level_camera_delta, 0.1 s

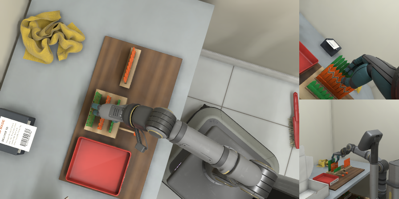R -134 1134 67, -33 94 10, -90 -34 27, 17, tips 13 25 104, 18 54 106, 4 54 105. Camera 1268, 0 100 9, 100 0 0

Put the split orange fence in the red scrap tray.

R499517500500500500501t500500500i500500499m500501500
